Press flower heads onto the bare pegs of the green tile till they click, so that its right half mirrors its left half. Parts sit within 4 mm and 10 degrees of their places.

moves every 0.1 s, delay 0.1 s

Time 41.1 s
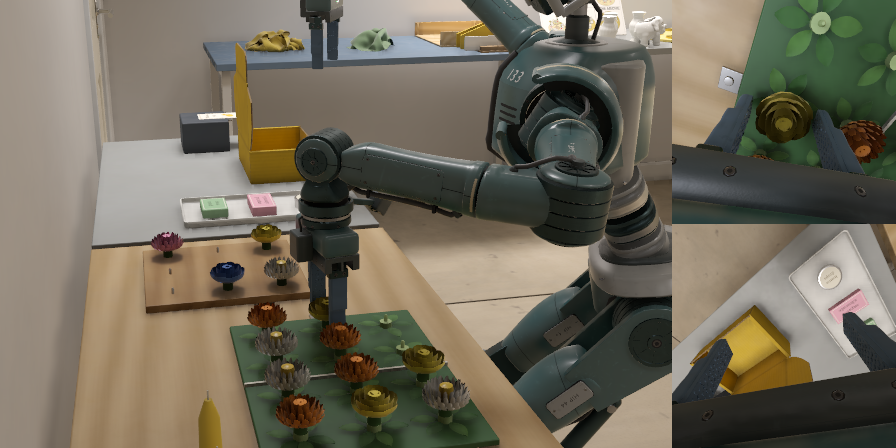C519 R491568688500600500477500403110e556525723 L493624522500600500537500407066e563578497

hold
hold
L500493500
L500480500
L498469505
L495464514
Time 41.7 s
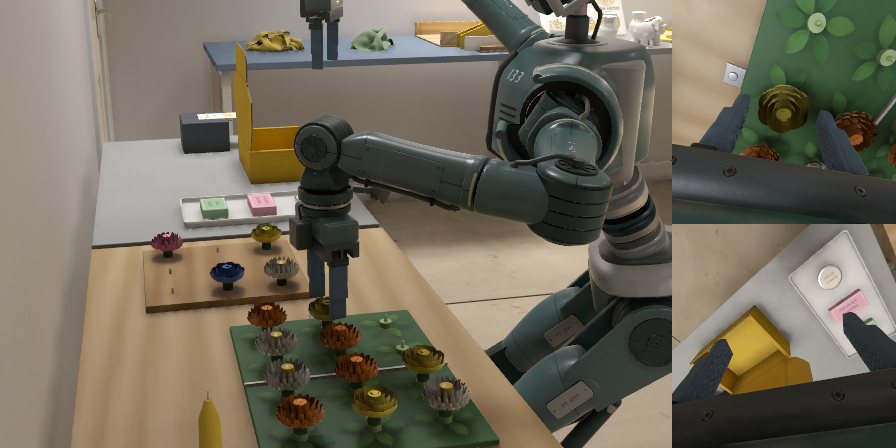C519 R491568688500600500477500403110e556526723 L493617523500600500537500407066e561577497

L491471527
L486486541
L484497549
L483501551
L483502550e467478517
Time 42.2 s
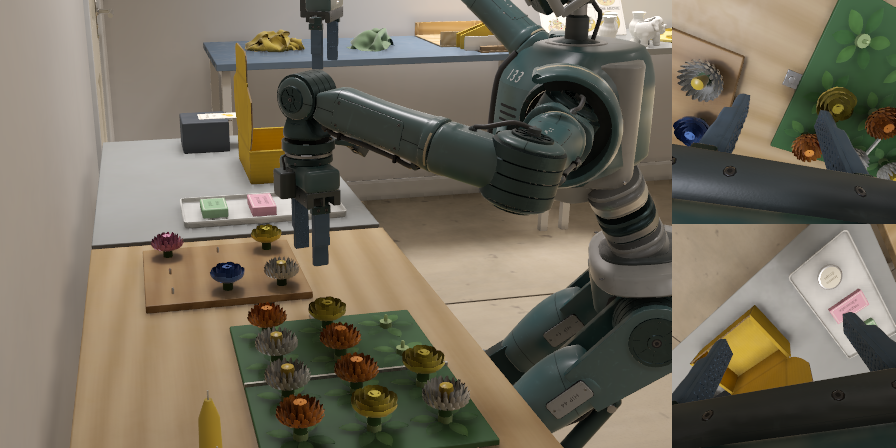C519 R491568688500600500477500403110e556525723 L486609544501600500537499407066e545568502

L483502550
L483501550
L483503550
L483503550
L483503550e468487533
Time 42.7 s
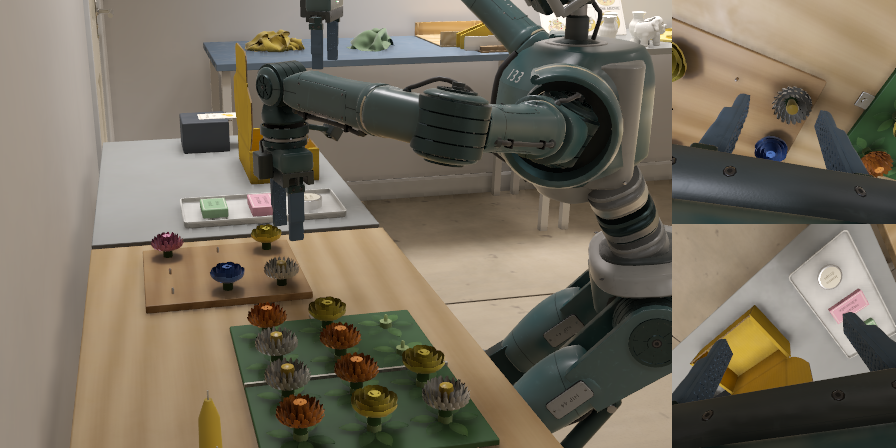C519 R491568688500600500477500403110e556526723 L476610571501600500537499407066e526558517

L483504550e470487536
L484505550
L485504545
L488503536
L492502524
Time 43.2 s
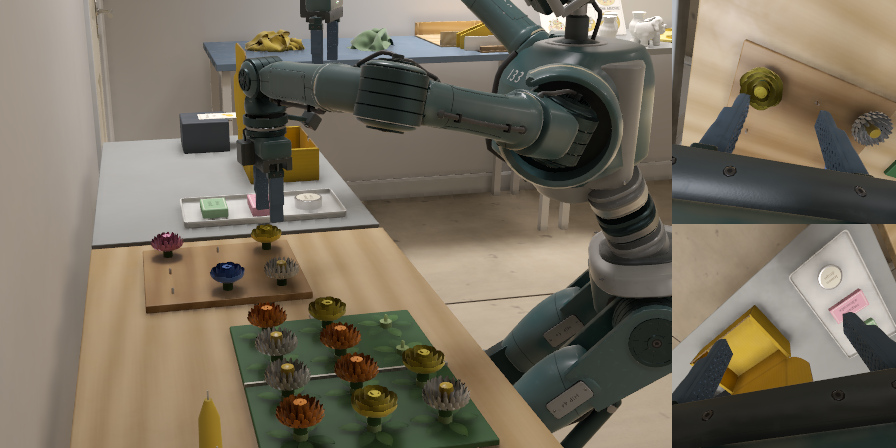C519 R491568688500600500477500403110e556526723 L468612596501600499537499407066e512554537

L497501510
hold
hold
hold
L500516500
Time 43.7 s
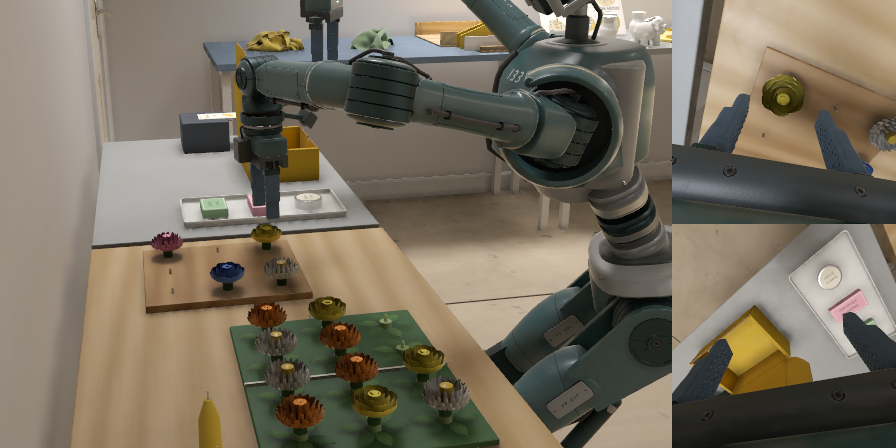C519 R491568688500600500477500403110e556526723 L467612599500600500537500407066e511554539

L500532499
L500533499
L500523500
L501511500e500501500
L500504500
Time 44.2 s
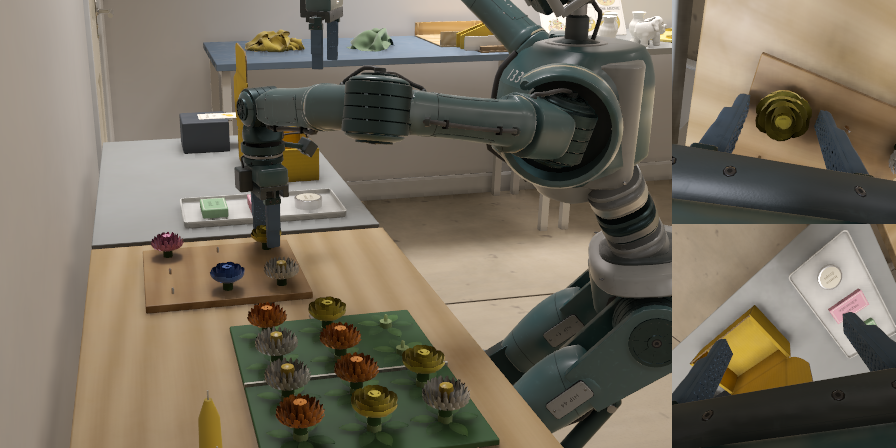C519 R491568688500600500477500403110e556526723 L467625598501600500537499407066e509559539

hold
L500500500
L500500500500501500497
hold
hold
L500500500500500500497
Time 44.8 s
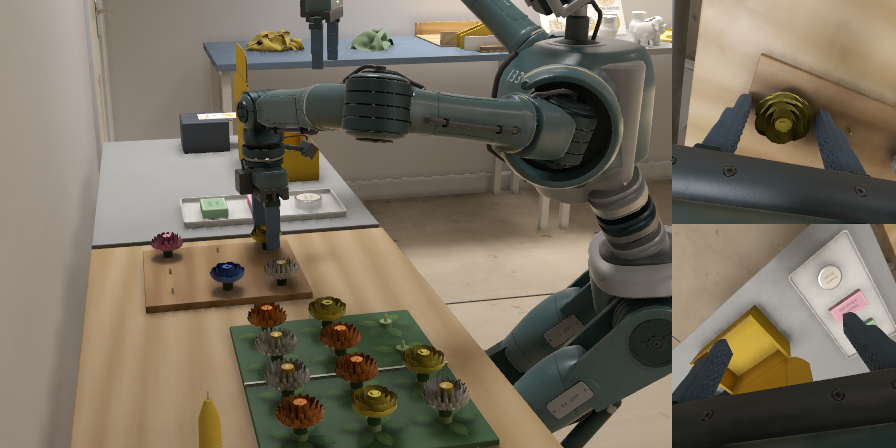C519 R491568688500600500477500403110e556526723 L467625599500600500536500407063e509559539

hold
L500500500500500500497
hold
L500500500500500500497
hold
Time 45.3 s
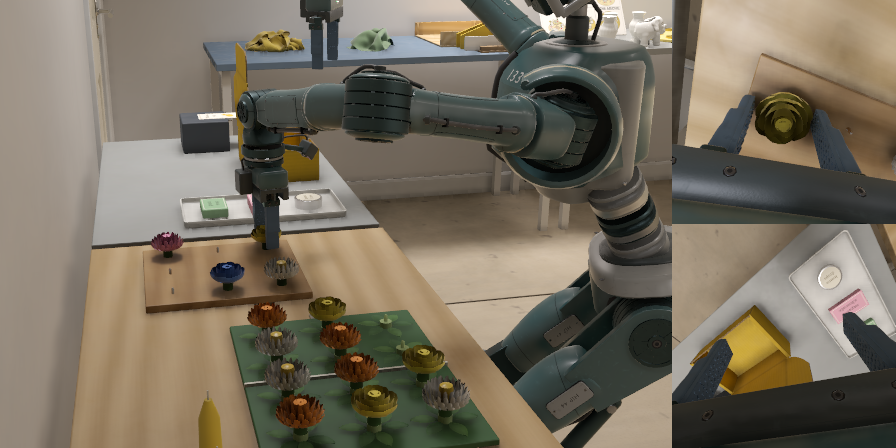C519 R491568688500600500477500403110e556526723 L467625599500600500536500407054e509559539

L500500500500500500497
hold
L500499500500500500497
L500496500
L500487500500500500497
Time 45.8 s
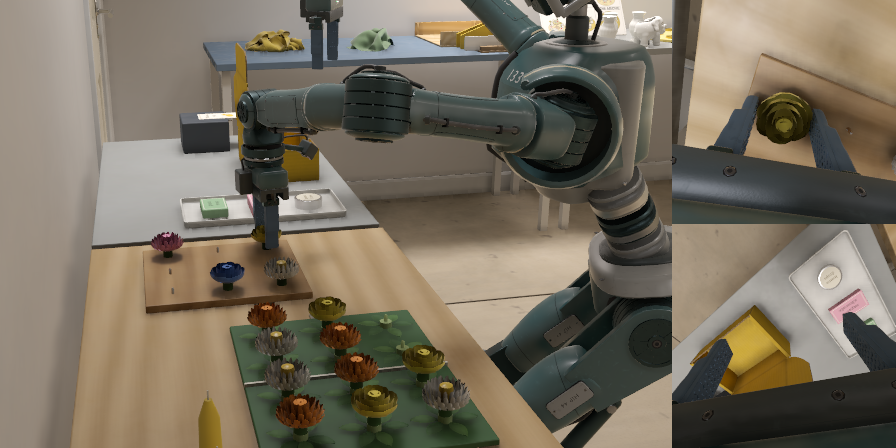C519 R491568688500600500477500403110e556526723 L467625599500600500536500407049e509558539

L500476499
L501461497500499500497
L503453493500499500497
L512465478500500500497
L521482462500500500497
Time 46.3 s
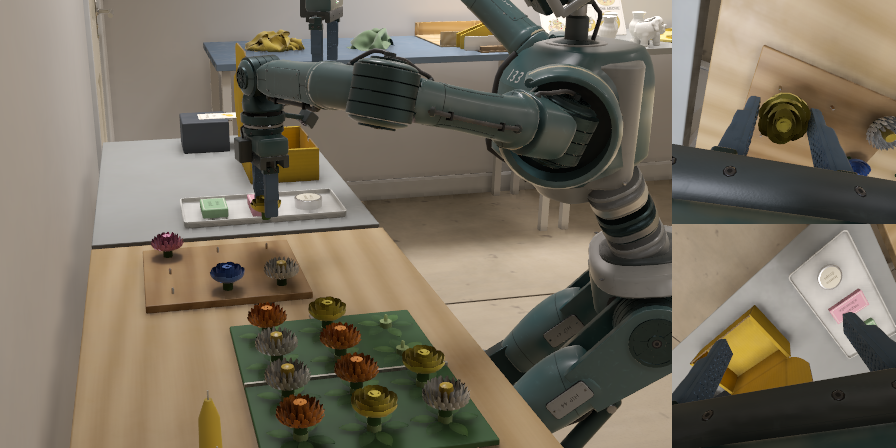C519 R491568688500600500477500403110e556526723 L470606594500600500536500407045e514552534

L525494452500500500497e531503457
L526498451500500500497
L527501452500500499497
L527501451499500499497
L527501450499500500497
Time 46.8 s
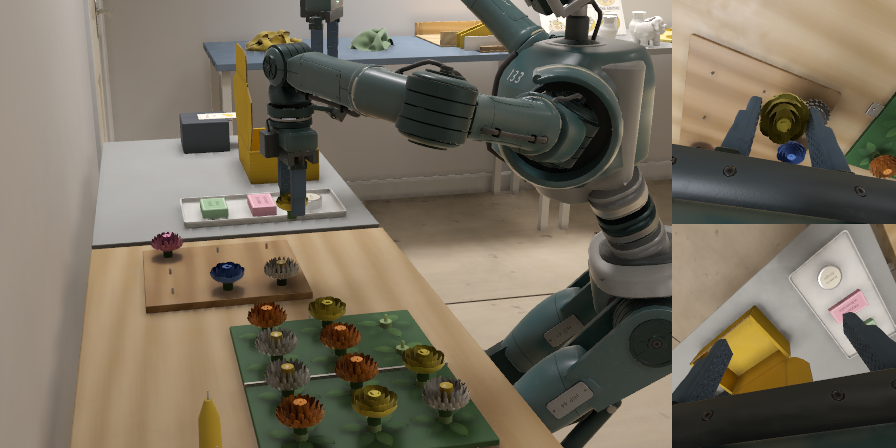C519 R491568688500600500477500403110e556526723 L482605571500600501537500407043e532558512

L526501451500500500497
L526501451500500499497
L526501451499500499497
L526501451499500500497
L527502451499500500497
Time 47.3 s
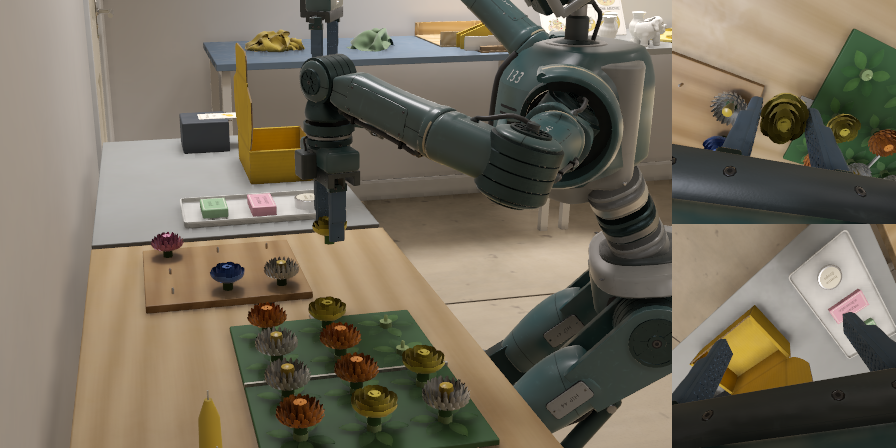C519 R491568688500600500477500403110e556526723 L498606542499600501536501407042e555573498

L527502451499500499497
L526502451500500499497
L526503451500500499497e539517498
L525503452499500499497e539508499
L521502459499500500497e534500500
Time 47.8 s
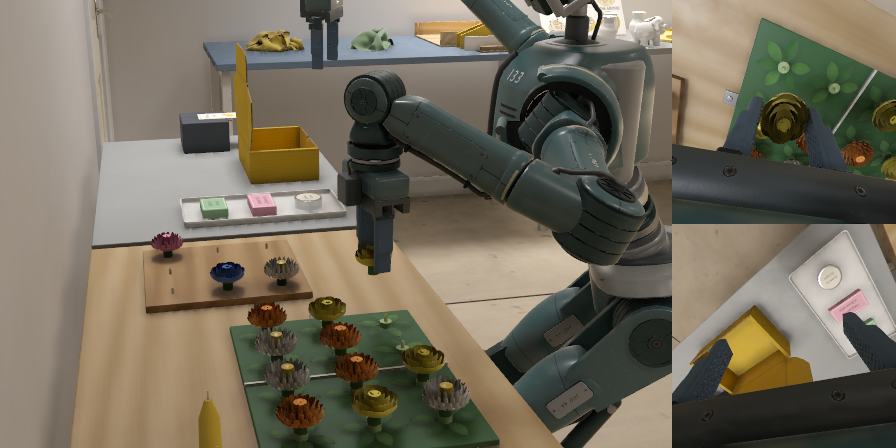C519 R491568688500600500477500403110e556525723 L511607518500600501536501407041e577584496

L516502469499500500497e524499501
L509501483499500500497e512499501
L503500494499500500497e505497500
L500500500500500500497e500498500
L499500501500500500497
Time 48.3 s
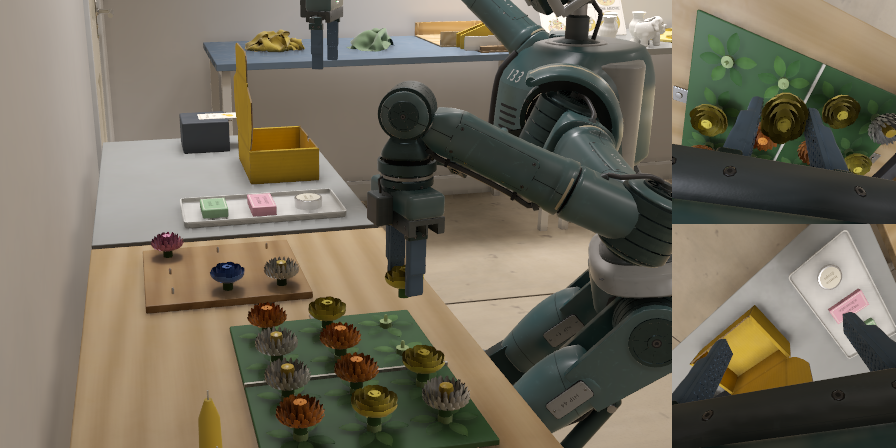C519 R491568688500600500477500403110e556526723 L517608507500600500536500407041e584583496

L499500500500500500497
L500503500500500500497
L500518501500500500497e509495500
L500533501500500500497e513491501
L500532501500500499497e513489500
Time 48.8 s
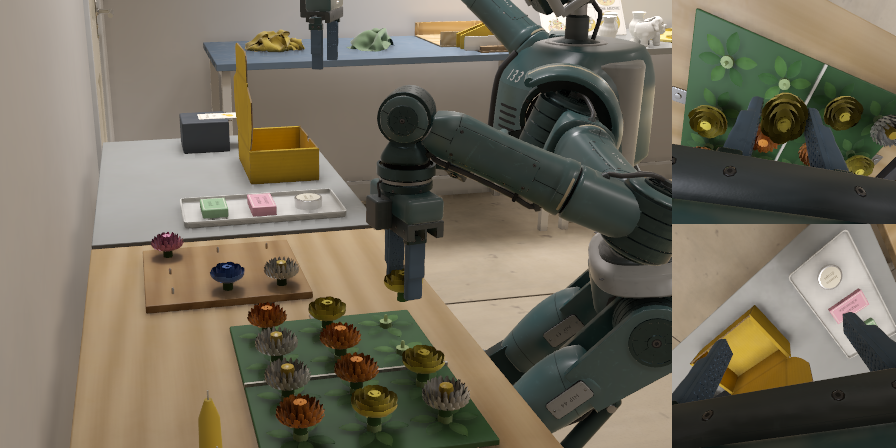C519 R491568688500600500477500403110e556526723 L517613507500600500536500407041e587582496

L500523500500500500497
L501516500
L500512500
L500512500500500500497
L500511500
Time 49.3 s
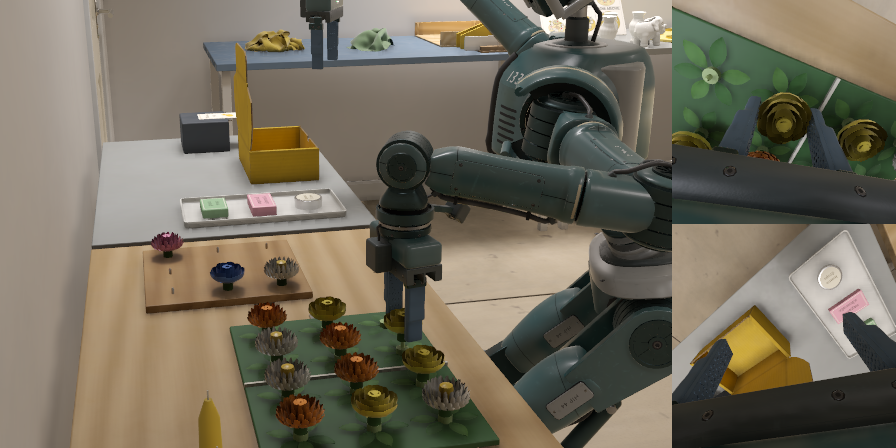C519 R491568688500600500477500403110e556526722 L517624507500600499537499407047e590579497

L501509502501501500497
hold
hold
L500505502501500499506
hold
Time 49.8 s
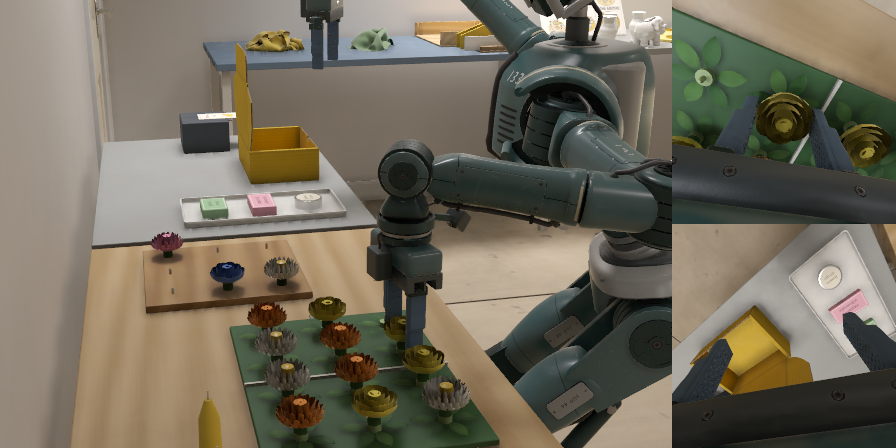C519 R491568688500600500477500403110e556526722 L517625507500600500537500407050e590579497

hold
L500502502501500500506
L500499502
L500498502
hold
hold
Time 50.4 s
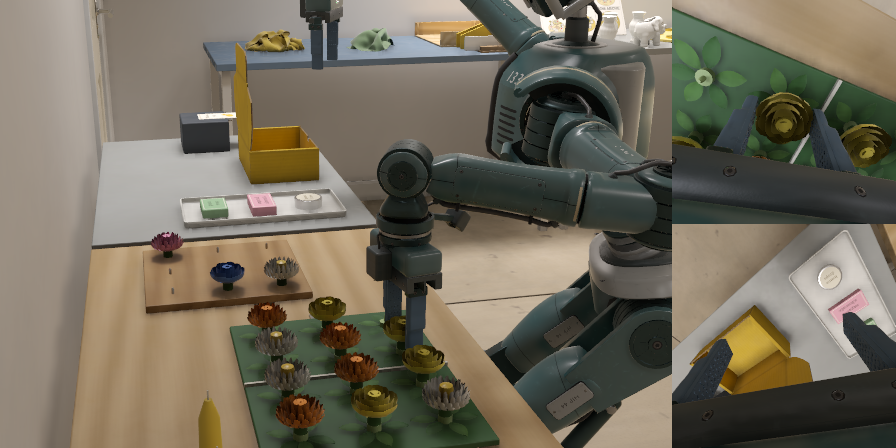C519 R491568688500600500477500403110e556526722 L517625507500600500537500407051e590579497

L500498502501500500515
hold
hold
hold
L500493500
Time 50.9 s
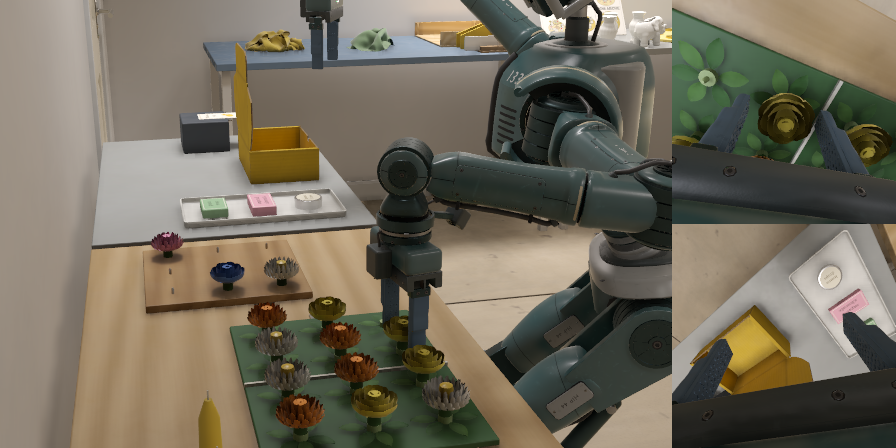C519 R491568688500600500477500403110e556526722 L517624507500600500537500407066e590579497

L500480500
L496469504e492490498
L491464512e483486497
L483472522
L475487532
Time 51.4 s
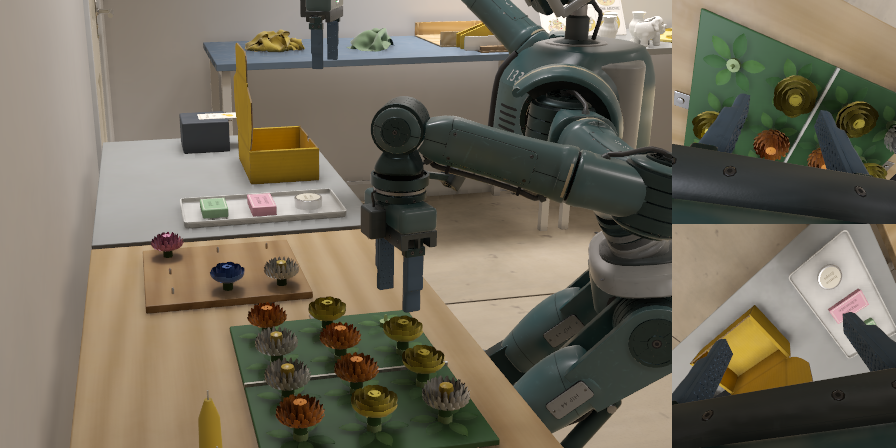C519 R491568688500600500477500403110e556526723 L512609514500600500537500407066e583575496

L469497539
L468501542
L468502541
L469502540
L469503541
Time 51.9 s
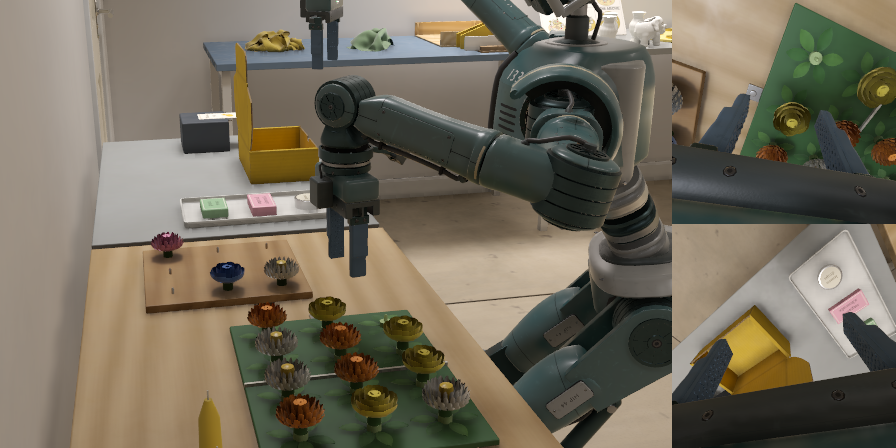C519 R491568688500600500477500403110e556526723 L495609536500600500537500407066e559573498

L469504541
L468504541
L468504541e457497522
L472505537e462497522
L478504529e471498519
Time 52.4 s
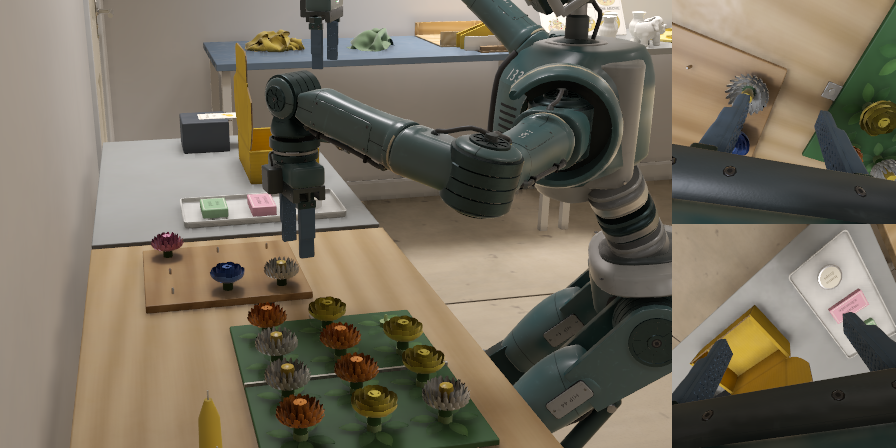C519 R491568688500600500477500403110e556525723 L479611556500600500537500407066e535572508

L486503519
L494501508
hold
L500500499
hold
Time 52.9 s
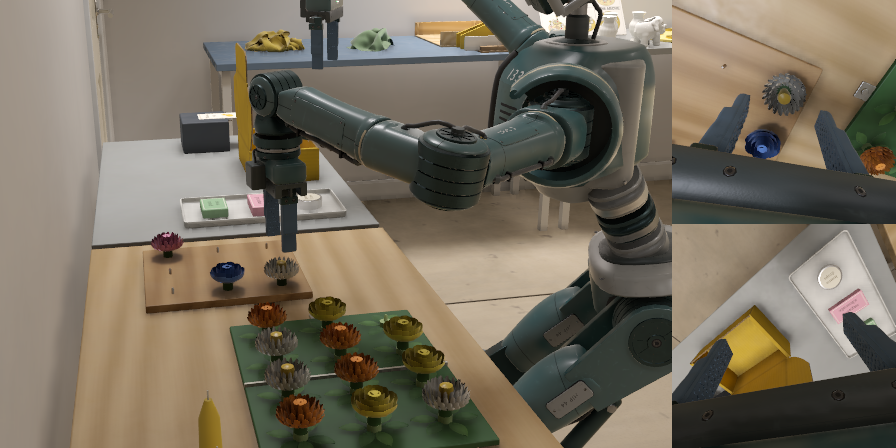C519 R491568688500600500477500403110e556525723 L476612561500600500537500407066e530572512

hold
L500517500
L501532500
L501532500
L500522500
L500512500
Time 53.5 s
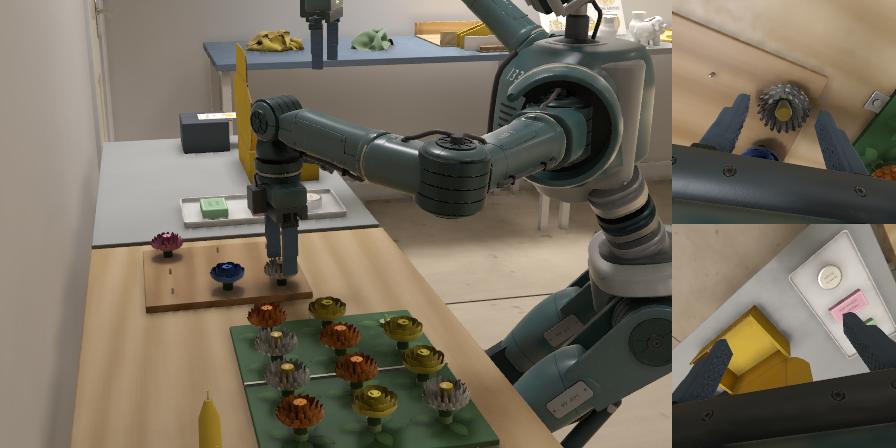C519 R491568688500600500477500403110e556525723 L476623561500600500537500407066e531575511

hold
hold
hold
L500499500500500500497
L500499500500500500497
L500500500500500500497
